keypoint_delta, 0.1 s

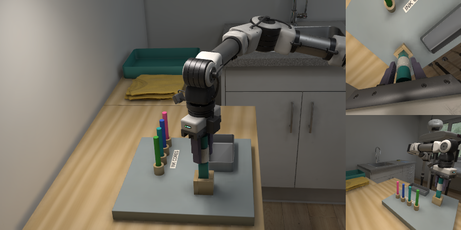R 40 582 912, 0 100 0, 60 -1 80, 41. Base. Camera 727, -3 45 89, 100 6 0

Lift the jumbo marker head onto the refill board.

R500500500524500532476500468 B500500500
